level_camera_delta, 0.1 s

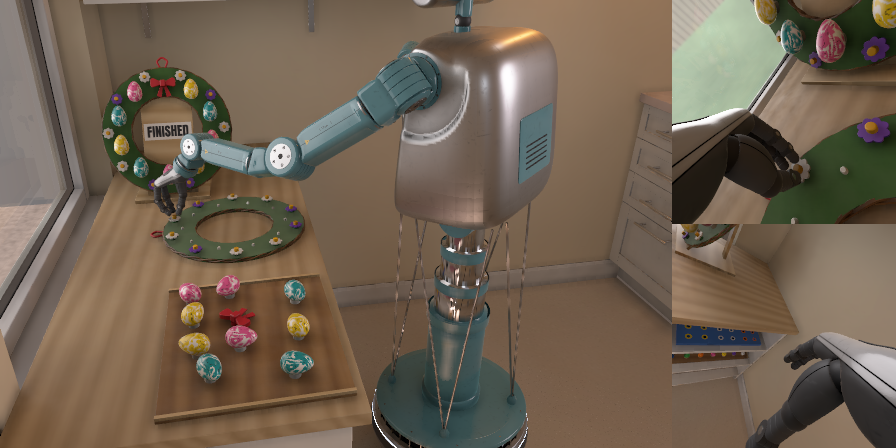R 125 518 1810, 0 100 0, -77 0 64, 96, tips 15 -12 123, 21 106 124, 4 106 125. L -448 671 1448, -1 100 0, 97 0 -25, 8, tips 14 -33 124, 24 -55 126, 6 -58 126. Base. Camera 719, 0 44 90, 100 1 0

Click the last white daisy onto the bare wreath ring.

R500500500 L512473476500493500523t501513500i499487499m500486499 B500500500
